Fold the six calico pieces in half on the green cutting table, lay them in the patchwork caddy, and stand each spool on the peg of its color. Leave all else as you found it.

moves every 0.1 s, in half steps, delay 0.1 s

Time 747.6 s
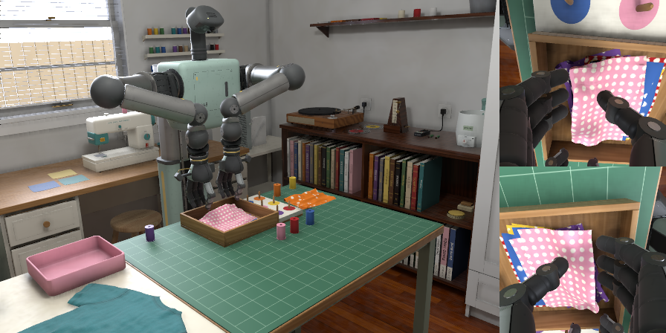C515 R455630617501600501433500574031t500475645i523523646m500523646r477523647e393530588 L479631640499600499567500426031t500525645i523476647m500477647r477476647e536532679

R507480491 L507480495502500498500
R504490498498500502500
L502496502
R500498504 L500498502
hold
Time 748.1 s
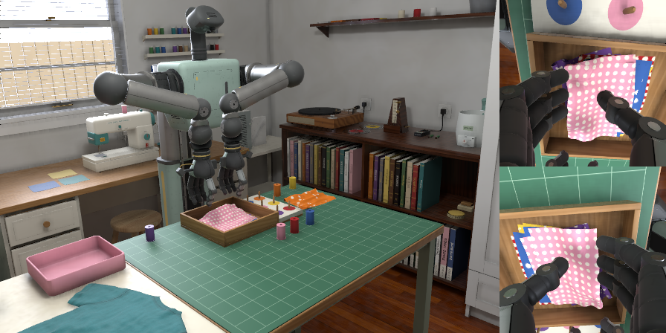C515 R456629616500600500433500574031t500475645i523523646m500523646r477523647e395529588 L480629640500600500567500426031t500525645i523476647m500477647r477476647e536530679

R500498504t500502500i500499500m500499500r500498500 L500498504t500498500i500502500m500502500r500502500
R511498511e520492498 L511498511t500497499i500502499m500502499r500501500
R525496521t500505499i500498500m500497500r500497499 L527496521t500493498i500504499m500504499r500503499e524488515
R544494533500502500500t500501500m500498500r500499500 L544494533t500499500i500501500m500501500r500501500e529468523
R558492544t500503500r500498500 L558494544i500501500r500501500e542464533
R569492554t500499500r500500501 L568492550500502500500e558474546
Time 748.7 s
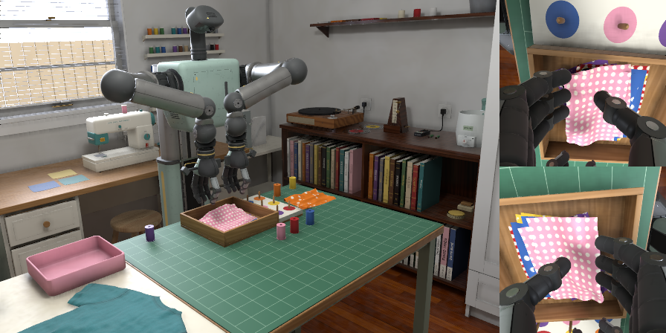C515 R463628621500600500433500575025t500478645i523522646m500521646r477521647e408526587 L487629644500600500567500426024t500521644i523479646m500479646r477478646e543524684

R573494558500502500500r500501500 L575494556e563486553
R576494560t500499500r500501500 L579496557
R574494560500502498500 L575496556500502500500
R572496560 L575496556
R571496556500502500500 L573496556
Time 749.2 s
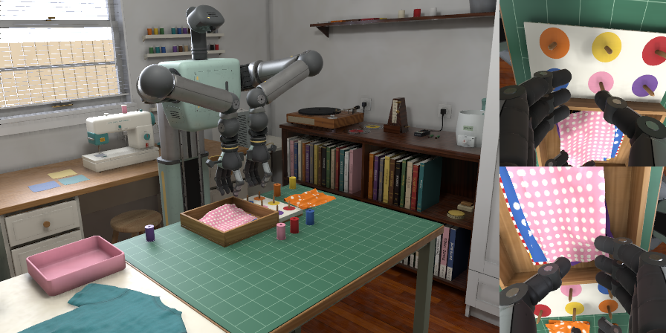C515 R484627637500600500434500575026t500477645i523521646m500521646r477521647e436526591 L510628660500600500565500424026t500523645i523479646m500479647r477479646e561521701

R571496556500502500500e587498536 L571498554500502500500e546490569
R569498556500502498500e584484544 L571498554e543494571
R567498556500502498500e581476551 L571498554500502498500e543508577
R567500556e574488550 L571500556
R567502556500502500500e570504550 L569502554502502500500
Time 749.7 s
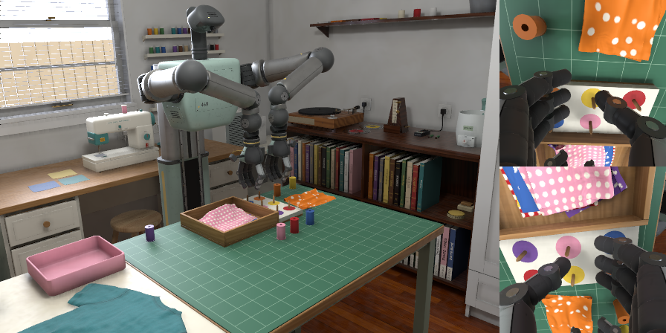C515 R503627652500600500436500577026t500477645i523521646m500521646r477521647e459522604 L529628675500600499564500423026t500523645i523479646m500479647r477479646e573521723

R567504554e567508553 L569502552502504500500
R565504555500502498500e561510553 L567504553
R561504553500504498500 L564506551500502498500
R556506550 L558508547
R552510546 L554510546500502500500
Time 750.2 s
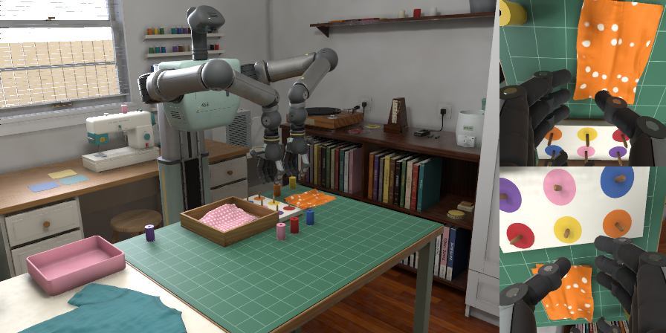C515 R520628666500600500438500578026t500477645i523521646m500521646r477521647e475525619 L546629687500600500563500422026t500523645i523479646m500479647r477479646e579522745

R545514539 L547512539
R538518534500502498500 L540518533500502498500
R529524527 L533524526
R521528522 L524528519
R514526514 L514524512
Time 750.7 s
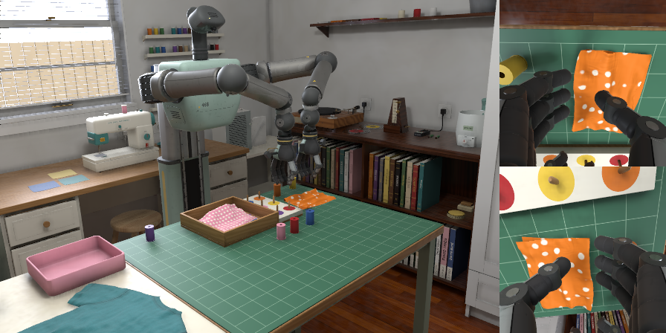C515 R531633675500600500438500579026t500477645i523521646m500521646r477521647e484531629 L557635697500600500561500421026t500523645i523479646m500479647r477479646e580527757

R507518509 L507518509
R502508504500502500500 L503508506
hold
hold
hold
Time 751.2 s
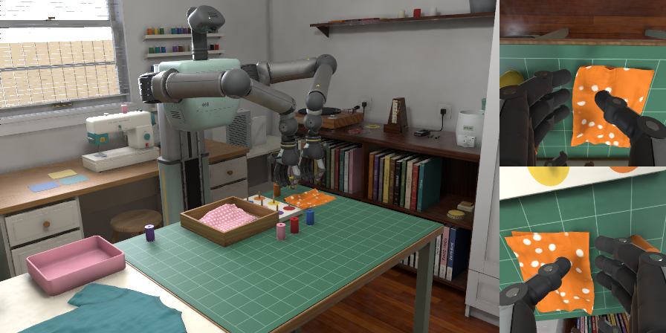C515 R533637677500600500439500579026t500477645i523521646m500521646r477521647e485533631 L559638698500600500561500421026t500523645i523479646m500479647r477479646e580528758

hold
hold
R496498498 L496498496
L494498497
hold
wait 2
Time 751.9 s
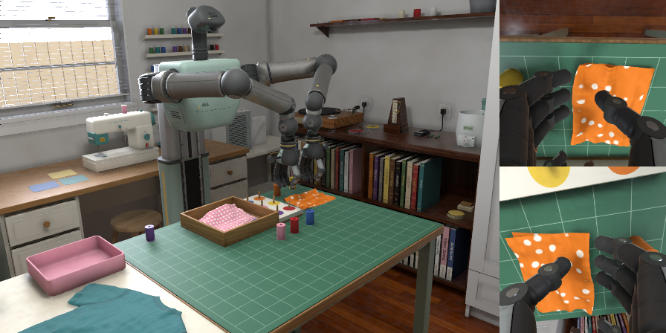C515 R533637677500600500439500579026t500477645i523521646m500521646r477521647e485533631 L559638698500600500561500421026t500523645i523479646m500479647r477479646e580528758

R498506500 L498506500e502510500
R498514500 L498512500e502522500
R498522500 L496520500e502530500
R498526500 L496524502e502526500
R498526502 L496526502e502520496
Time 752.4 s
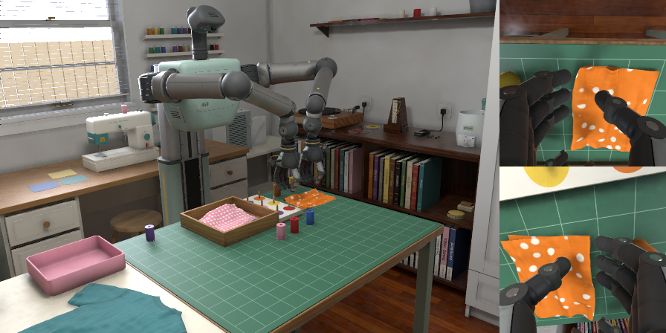C515 R533641677500600500439500579026t500477645i523521646m500521646r477521647e485536632 L559642698500600500561500421026t500523645i523479646m500479647r477479646e581533758

R498528502 L496526500e501516492
R498526500 L496524500e501518488
R498522498 L498520500
R498518498 L498518500
R496516500 L498516500
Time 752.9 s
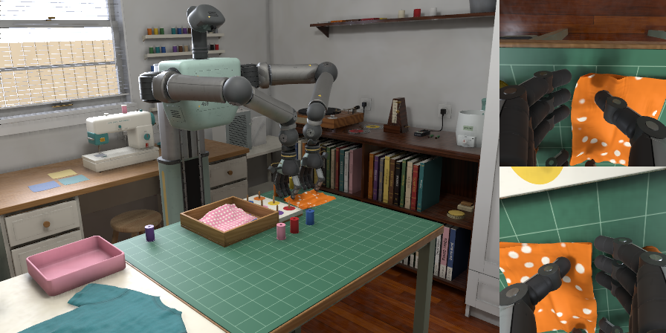C515 R533649677500600500439500579026t500477645i523521646m500521646r477521647e486540633 L559649698500600500561500421026t500523645i523479646m500479647r477479646e581537756

R496510502 L498510500
R496508500 L496508500
R498504500 L496504500
hold
R498502500r500499500
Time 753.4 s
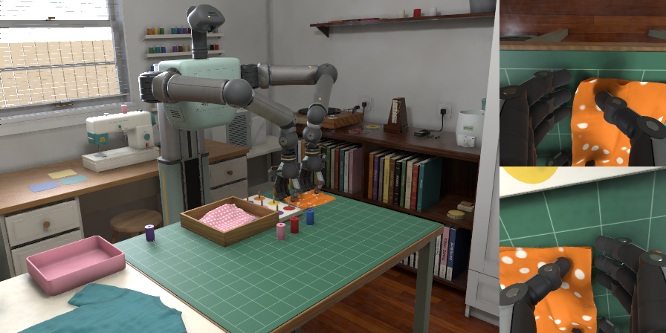C515 R533650677500600500439500579025t500478645i523521646m500521646r477521647e486541633 L558651698500600500561500421026t500523645i523479646m500479647r477479646e581538756

hold
Rt500500501
L498500500
Rt500501501i500499500m500499500r500498500 Lt500498500i500501500m500502500r500501500
R498502498t500504500i500496500m500495500r500495500 L500500498t500495500i500504500m500505500r500505500
R498502498t500505500r500495500
R500502498t500505500i500496500m500495500r500495500 L502500496t500495500i500504500m500506500r500505500
R500502498t500505500i500496500m500495500r500495500 Lt500495500i500504500m500506499r500505500
R500502498t500505500i500496500m500495500r500495500 L503502494t500495500i500504500m500507499r500505500
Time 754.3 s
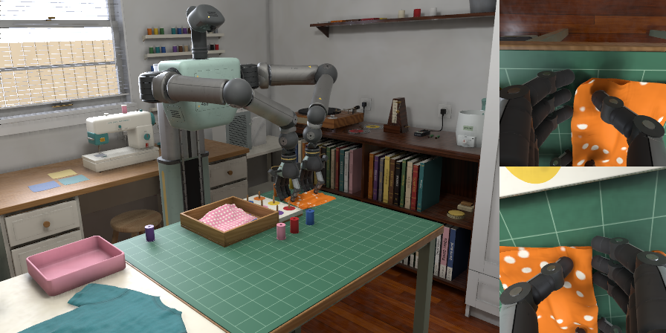C515 R534650676500600499439501579017t500481645i523517646m500516646r477516647e486541634 L559651698500600500561500421020t500518645i523483646m500480647r477484646e581538755

Rt500505500i500496500m500495500r500495500 Lt500495500i500504500m500507499r500505500
R498502498t500505500i500496500m500495500r500494500 L502500498t500495500i500504500r500505500
R498502498t500505500i500496500m500495500r500494500 L500500498t500495500i500504500m500505500r500505500
Rt500505500i500496500m500494500r500494500 Lt500495500i500505500m500504500r500505500
Rt500505500i500496500m500494499r500494499 Lt500495500i500505500m500504500r500505500
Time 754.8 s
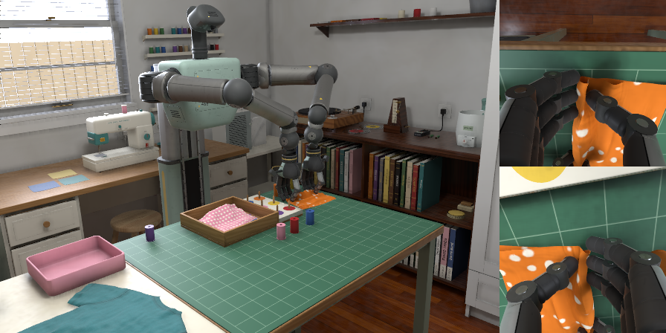C515 R534650675500600499439501579004t500488645i523511646m500509647r477507647e486541633 L560651697500600499561499421004t500511645i523489646m500489646r477491647e581538755

Rt500505500i500496500m500494499r500494499 Lt500495500i500505500m500505500r500505500
Rt500501500i500496500m500494500r500494500 Lt500500499i500505500m500505500r500505500
Rt500499500i500496500 Lt500500499i500505500m500505500r500505500
Ri500495500m500493499 Li500505500m500506500r500505500
Ri500495500 Li500505500m500506500
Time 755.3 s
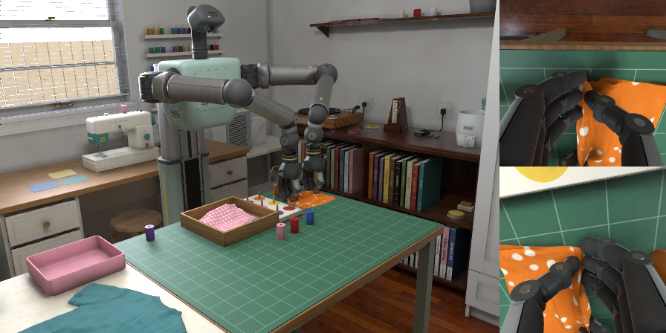C515 R534650676500600499439501579000t500488645i523505647m500505648r477501647e486541633 L560651697500600499561499421000t500512645i523496647m500494647r477498647e581538755

Ri500495500 Li500500499m500501499r500501499
Rt500504498i500500499m500496498r500499499 Lt500493498i500502499m500503499r500503499
Rt500508497i500499499m500494497r500497498 Lt500489496i500503498m500505498r500504498
Rt500512495i500498498m500492496r500495497 Lt500487494i500505498m500507497r500506497
Rt500513495i500497498m500491496r500495498 Lt500488495
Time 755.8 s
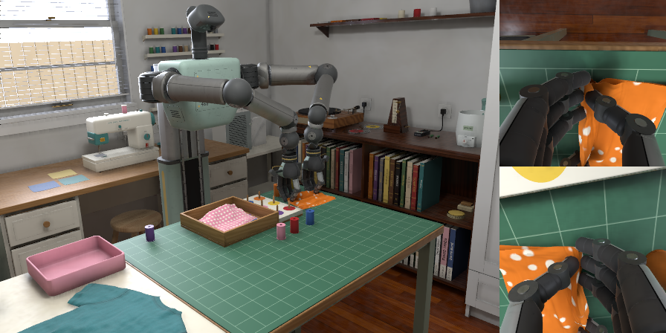C515 R534650676500600500439500579000t500488645i523502646m500505648r477498646e486541633 L560651697500600499561500421000t500511645i523501645m500494647r477501646e581538755

Li500502499
hold
Ri500499500
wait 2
Rt500511496r500498499 Lr500503499
R496500500502498500500t500510496 L498500500t500490495m500507497
R496498500m500491497 L498498500r500502499
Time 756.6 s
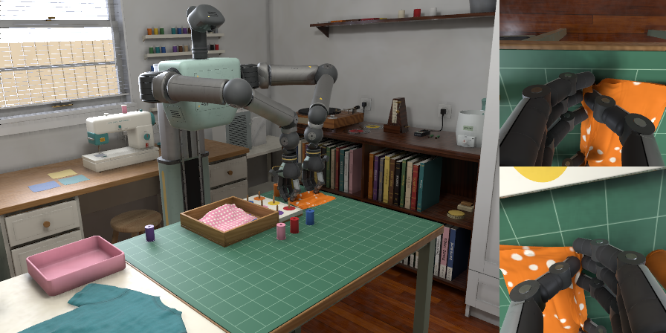C515 R534650675500600500439500579000t500489645i523499644m500505648r477497645e486541633 L560651697500600499561500421000t500511645i523503644m500494647r477502646e581538755

R496496500r500499499 L498494500t500490496
R498494500502500498500 L498490500500500502500
R498490500t500509496i500501500 L498490500498498502500i500499500
R498488498 L498490500t500491496
R500488498500498498500 L498488500
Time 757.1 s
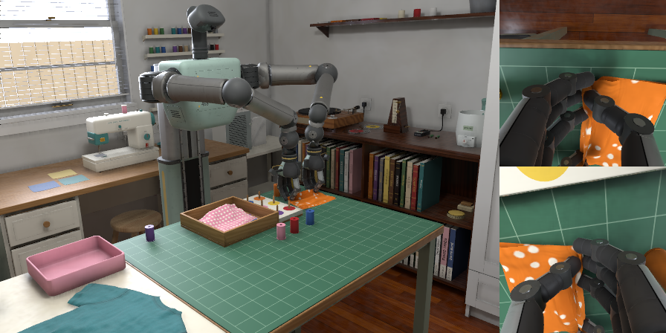C515 R534648676501600501438500579000t500489645i523500644m500506648r477497645e485540632 L560649697499600499562500421000t500510645i523502644m500493647r477502645e581537756

R502486498 L500486498
R502486496502498498500 L502484496498498502500
R503484494 L501484494
R503484492 L503484494
R503484492 L503484492
